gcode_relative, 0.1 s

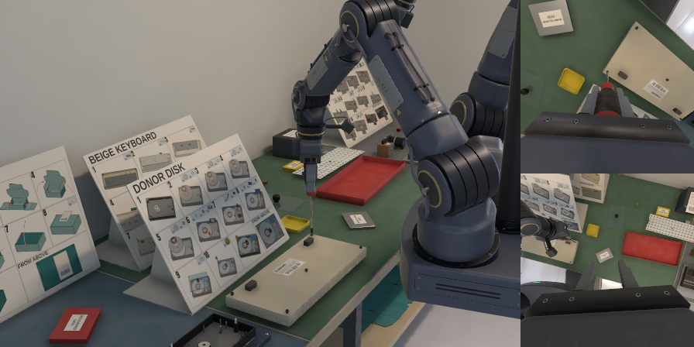R 327 -328 463, 39 5 -92, 15 -99 1, 38. L 428 -104 171, 1 -1 -100, -29 96 -1, 29. Base. Camera -45 1360 754, 36 -87 -34, -93 -37 -2

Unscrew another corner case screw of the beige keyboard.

T2 G91 G1 X-0.2 Y-0.6 Z-0.9 A-0.1 B0.0 C-10.5 S0.5
